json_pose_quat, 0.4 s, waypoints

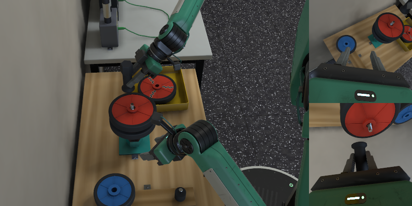R 636 104 294, 58 43 -69, -59 81 0, 31. L 468 350 298, 63 -21 -75, -31 -95 0, 58. Camera 266 918 1125, 22 -65 -73, -94 -33 0
{"right": {"position": [0.636, 0.104, 0.294], "rotation": [0.373, -0.285, 0.874, 0.124], "gripper": 0.031}, "left": {"position": [0.468, 0.350, 0.298], "rotation": [0.058, 0.923, -0.148, 0.349], "gripper": 0.058}}

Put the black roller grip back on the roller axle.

{"right": {"position": [0.611, 0.137, 0.278], "rotation": [0.374, -0.298, 0.869, 0.131], "gripper": 0.000}}
